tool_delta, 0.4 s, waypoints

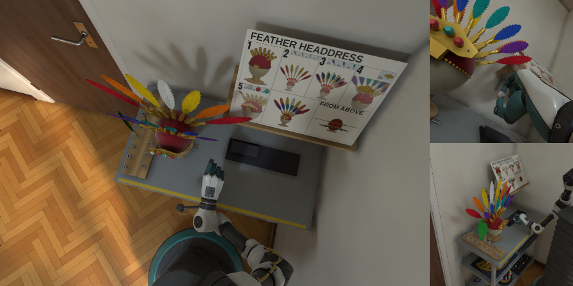R 3 1032 225, 16 40 90, 7 -92 39, 6, tips 18 32 106, 18 61 108, 7 45 63, -10 43 56, -22 42 51. Base. Camera 1171, 1 96 28, 100 -1 0

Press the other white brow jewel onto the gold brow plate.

R577516461465506477494t500504497i501494497m500500500r500500500l500500500
